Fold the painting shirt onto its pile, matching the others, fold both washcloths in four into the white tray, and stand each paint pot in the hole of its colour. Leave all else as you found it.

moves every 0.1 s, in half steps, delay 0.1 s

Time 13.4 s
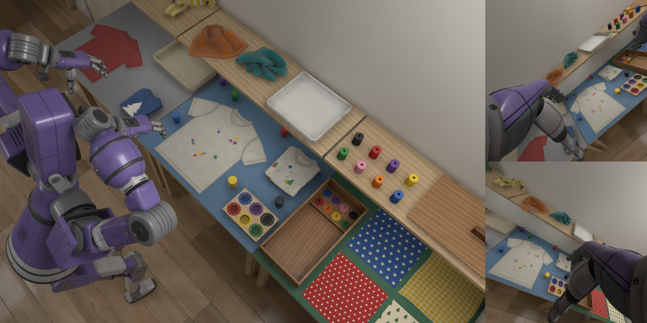C562 R426753402500600500580500559096t515488623i521606624m504606625r487607622e445736330 L380743448500600500420500441096t515512623i521394624m504394625r487393622e296729456

hold
R502506501e507512510 L502506501
R503518502e520534527 L503518502e503516500
R503536502499500502500e529558538 L505534503499500502500e504532501
R507552505498500503500e529570538 L503546502e503544502
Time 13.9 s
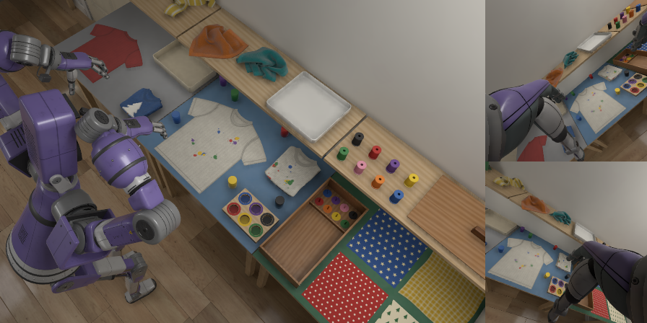C562 R426756402500600500580500559096t515488623i521606624m504606625r487607622e447739332 L380746449500600500420500441096t515512623i521394624m504394625r487393622e296730456

R513572509497500505500e527574527 L500556500e501552506
R515572510495500507500e522566518 L498552499e499550504
R513564509495500507500e515558513 L498546499e502548504
R511558508497500505500e513554512 L500542500e502546504
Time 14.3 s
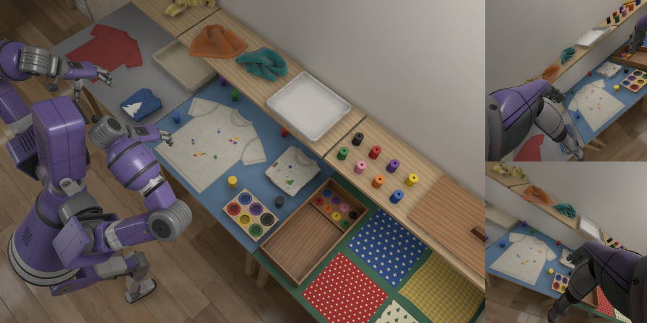C562 R429771404496600497580505559096t515488623i521606624m504606625r487607622e453756338 L380758449499600500420499441096t515512623i521394624m504394625r487393622e297742457

R511558508497500505500e512552511 L498542499e502544504
R509552509497500505500e510548510 L498540499e500542503
R510550507e509548509 L498540499e500542503
R508550506498500503500e509548509 L498540499e500542503
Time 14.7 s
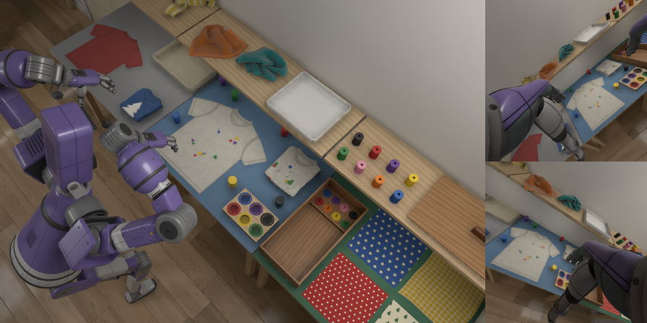C562 R431782405493600495580509559096t515488623i521606624m504606625r487607622e456767340 L380766449499600500420499441096t515512623i521394624m504394625r487393622e297751458

R508550506498500503500e509548509 L498540499e500542500
R508542506498500503500e506544509 L498534499e501540498
R505528503e503532507 L498522499501500498500e502532497
R502512501 L498508499
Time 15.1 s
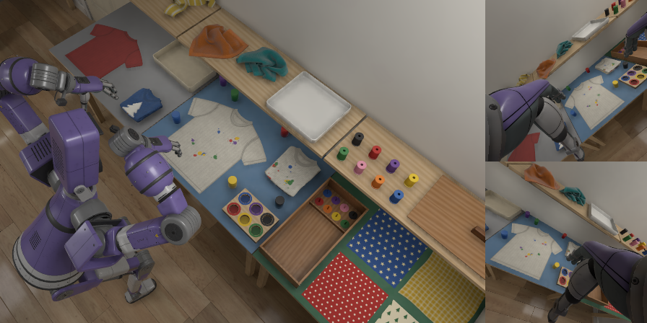C562 R432791406491599493580511559096t515488623i521606624m504606625r487607622e457774341 L380773448499600499420499441096t515512623i521394624m504394625r487393622e297758458

hold
hold
hold
hold
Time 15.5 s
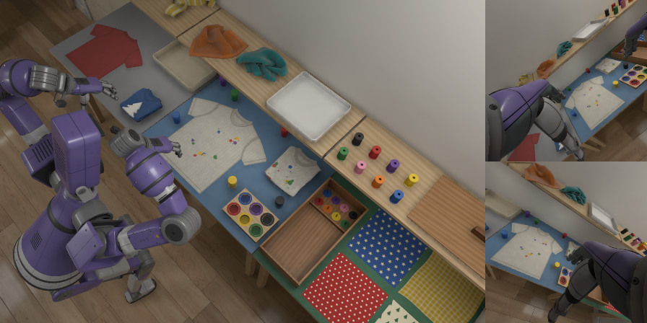C562 R432791406491599494580511559096t515488623i521606624m504606625r487607622e457776342 L380773448500600500420500441096t515512623i521394624m504394625r487393622e297760458

B502501499
B509504493
B521510483
B535517472
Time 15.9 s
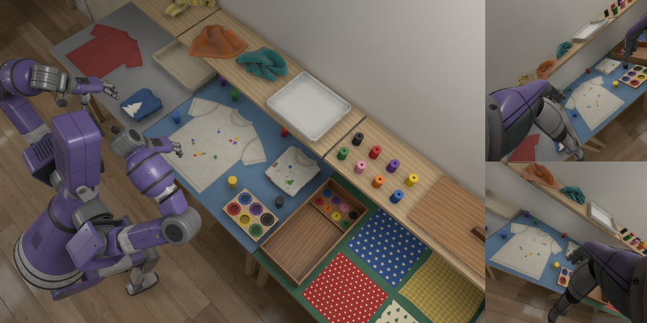C562 R433791406491599494581511558096t515488623i521606624m504606625r487607622e457776342 L381773449500600500419501442096t515512623i521394624m504394625r487393622e298760459

B547522463
B555526456
B558527454
B556526456
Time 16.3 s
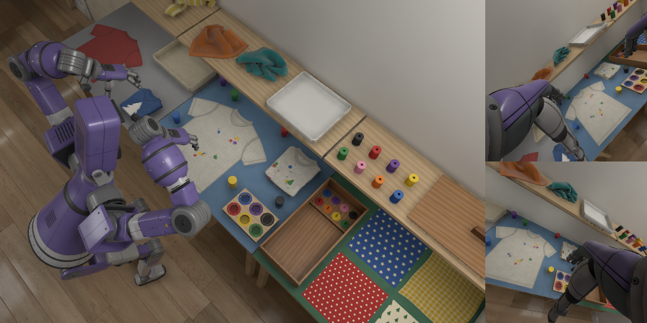C562 R448791416490599495586511549096t515488623i521606624m504606625r487607622e464776348 L401773464500600500413500451096t515512623i521394624m504394625r487393622e316760480

B550523460
B542519467
B530514476
B515507488
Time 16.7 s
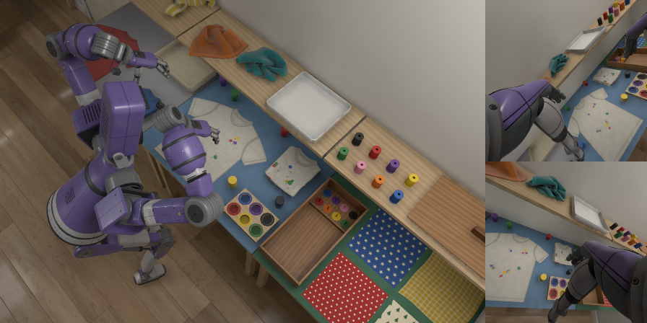C562 R466791425489599496591512539096t515488623i521606624m504606625r487607622e474776355 L424774478500600500408500461096t515512623i521394624m504394625r487393622e345760505

hold
hold
hold
hold
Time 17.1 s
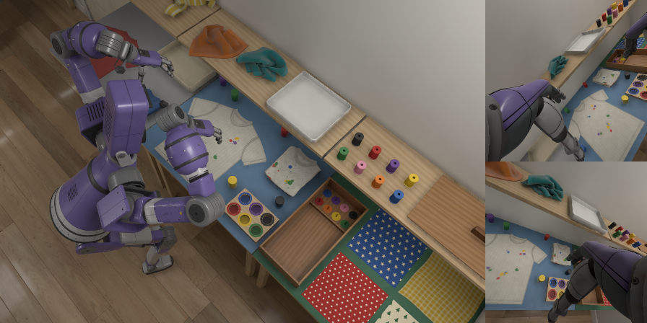C562 R465791423489599496592511538096t515488623i521606624m504606625r487607622e474776355 L424773477500600500408500461096t515512623i521394624m504394625r487393622e347760506

hold
hold
hold
hold
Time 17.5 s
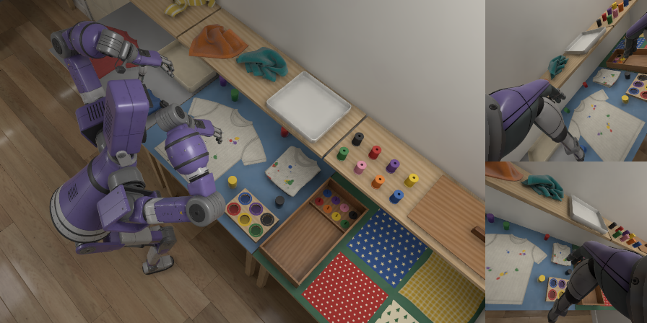C562 R466791424489599496592511538096t515488623i521606624m504606625r487607622e474776355 L424773477500600500408500461096t515512623i521394624m504394625r487393622e346760506

L499500504
L495502514498496499500
L489504526495492497500e481518509
L482506539492490494500e471526514
